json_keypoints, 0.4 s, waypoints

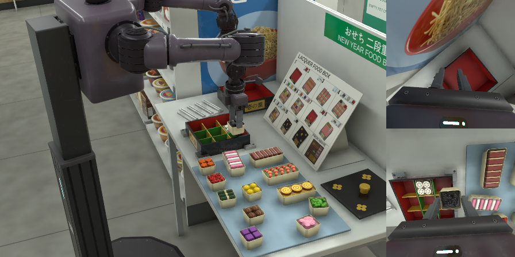R 466 -92 119, -1 -1 -100, -16 -99 1, 52. L 697 280 175, 26 19 -95, 57 -82 -1, 30. Base. Camera -360 -1399 980, 39 78 -50, 88 -48 -6
{"right": {"points": [467.3, -91.7, 239.4, 472.0, -57.0, 119.1, 460.6, -127.9, 119.6]}, "left": {"points": [665.0, 257.5, 288.2, 711.1, 259.4, 174.6, 682.6, 300.7, 174.9]}, "base": [0.0, 0.0, 0.000]}

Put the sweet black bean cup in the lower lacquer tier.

{"right": {"points": [502.4, 23.5, 238.2, 507.6, 57.8, 118.1, 495.5, -11.6, 118.4]}, "left": {"points": [665.1, 257.8, 288.0, 711.1, 259.8, 174.4, 682.6, 301.1, 174.7]}, "base": [-0.1, -0.1, 0.000]}
